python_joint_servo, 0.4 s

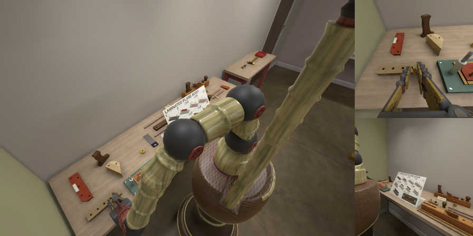R joints -64 19 67 71 -86 50 -28, 467 410 51, 78 -16 -61, -21 -98 -1, 19. Torso joints 348. Base. Camera 50 516 914, 36 -63 -69, -86 -51 2
arm.servo_j([-1.117, 0.326, 1.168, 1.241, -1.499, 0.879, -0.497])
arm.gripper.move(0.019)
torso.move(0.348)
base.move(0.000, 0.000, 0.000)

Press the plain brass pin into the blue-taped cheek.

arm.servo_j([-1.116, 0.326, 1.167, 1.241, -1.498, 0.878, -0.500])
arm.gripper.move(0.000)
